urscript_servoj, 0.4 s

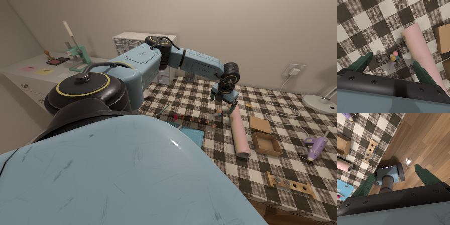R joints 91 43 -78 103 -86 102 -120, 445 -198 233, 0 0 -100, 0 -100 0, 110. L joints 86 54 -100 91 -105 66 -132, 533 334 70, 26 3 -96, 10 -99 0, 110. Torso joints 216. Camera 59 70 498, 33 60 -73, 88 -48 0
servoj([1.5857, 0.7445, -1.3562, 1.7926, -1.5093, 1.7875, -2.0861]) # right
rq_move(0) # right
servoj([1.4957, 0.9383, -1.7520, 1.5913, -1.8272, 1.1476, -2.3067]) # left
rq_move(0) # left
set_torso([0.216])

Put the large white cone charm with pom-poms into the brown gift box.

servoj([1.4817, 0.9267, -1.7554, 1.5807, -1.8366, 1.1358, -2.2956]) # left
rq_move(93) # left
